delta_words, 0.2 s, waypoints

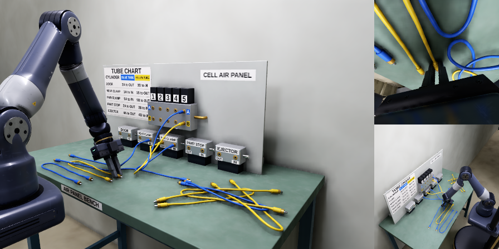R -262 374 954, 38 89 -27, 57 0 82, 11. Base. Camera 390, 0 20 98, 100 1 0

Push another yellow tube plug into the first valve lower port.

R up 12 tipaway 0 close 11 B500500500
